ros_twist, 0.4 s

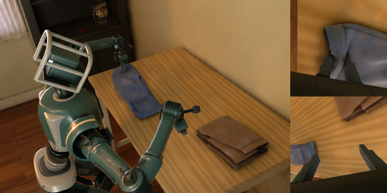R 422 -266 967, 37 46 -81, 0 -87 -50, 90. L 474 530 816, 1 -9 -100, 0 -100 9, 25. Base. Camera -60 -1142 1834, 30 76 -58, 90 -43 -10

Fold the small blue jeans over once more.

right_twist: {linear: {x: 0.000, y: 0.000, z: 0.000}, angular: {x: 0.00, y: 0.00, z: 0.00}}
right_gripper: {position: 0.090}
left_twist: {linear: {x: 0.001, y: -0.013, z: 0.000}, angular: {x: -0.01, y: -0.01, z: 0.01}}
left_gripper: {position: 0.011}
cmd_vel: {linear: {x: 0.000, y: 0.000}, angular: {z: 0.000}}
